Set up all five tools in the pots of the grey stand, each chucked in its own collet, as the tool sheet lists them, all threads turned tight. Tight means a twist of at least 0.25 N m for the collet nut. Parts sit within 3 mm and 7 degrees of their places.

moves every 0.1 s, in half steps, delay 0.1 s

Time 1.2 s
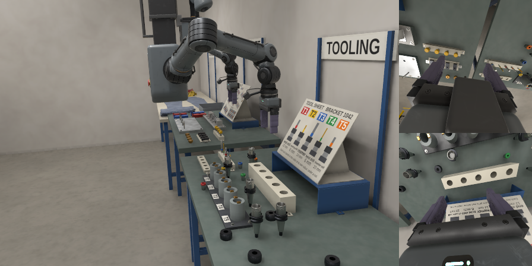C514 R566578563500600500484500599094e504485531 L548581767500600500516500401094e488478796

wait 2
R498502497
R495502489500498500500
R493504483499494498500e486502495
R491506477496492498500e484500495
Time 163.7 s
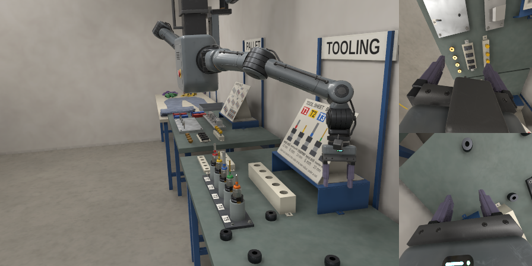C514 R605609486495598479402499521061e553511538 L492571820500600500597500476094e440461783

R469528431478468501500
R472528431477468499500
R471530430477470499500
R471532432479470498500
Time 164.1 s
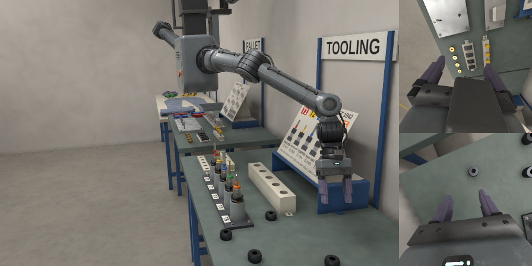C514 R598617469502592460400499494061e546513535 L492571820500600500597500476094e440461783

R472532434479470495500
R473534436478470494500e474520494
R477534445478470494500e479522495
R483532456480470493500e486520498
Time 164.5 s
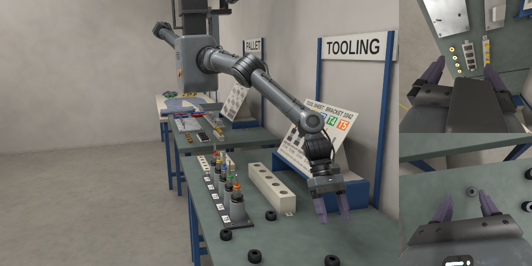C514 R592624455515584448404499472061e542517534 L492571820500600500597500476094e440462783

R490524473485476493500
R497518490489482495500
R500510497
R498504501499498498500
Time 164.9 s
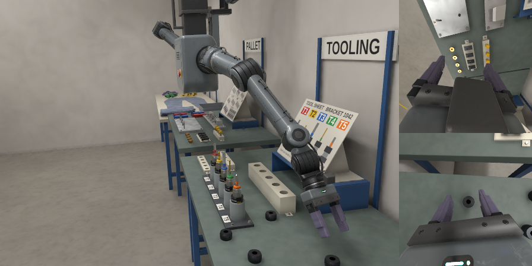C514 R591628452524579444409499459061e541520534 L492571820500600500597500476094e440461783

hold
hold
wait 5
R498506501 L500504500
R498518501e497518500 L500518500e500518500
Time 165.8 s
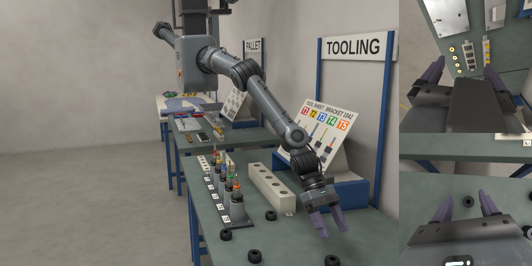C514 R591628452525579444409500459061e541520534 L492571820500600500597500476094e440462784

R500534500e497534500 L500534500e500536500
R500544500e501544502 L500544500e500544500
R502546499e504546502 L500548500e501544502
R502544499e500544500 L500544500e501544502
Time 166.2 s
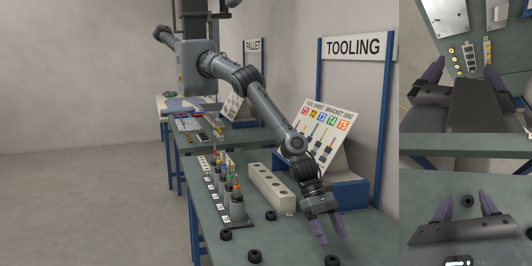C514 R590636452525579444409499459061e541529534 L492579820500600500597500476094e440470784

R500534500e493534498 L500532500e499538496
R500516500e493516498 L500516500e499520496
hold
R500500500
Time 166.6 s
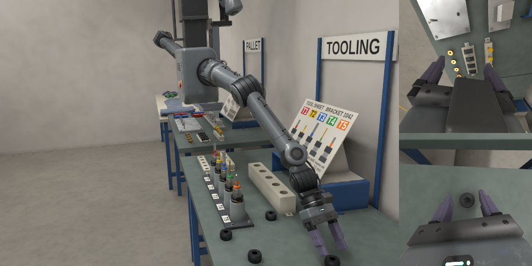C514 R590642452525579444409500459061e540534534 L492585820500600500597500476094e440475783

hold
hold
R498514501
R498528501499500498500
